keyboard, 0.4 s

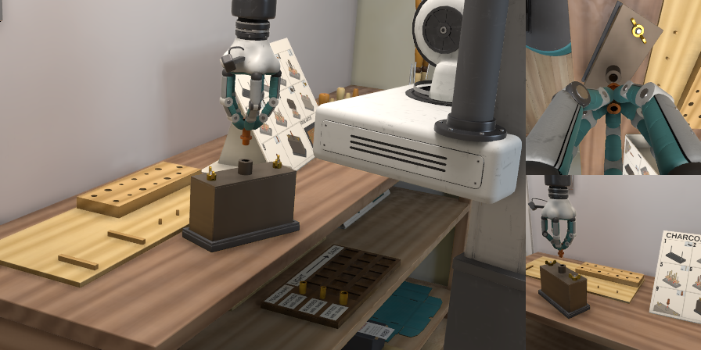R -7 363 1527, 0 100 0, -25 0 97, 9, tips 0 -12 146, 12 -4 146, 8 11 146, -8 10 146, -12 -4 147. Base. Camera 580, 2 29 96, 100 -6 0

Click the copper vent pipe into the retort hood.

> f3 x9 index 0 -1 1 middle -1 0 -1 ring 0 1 0
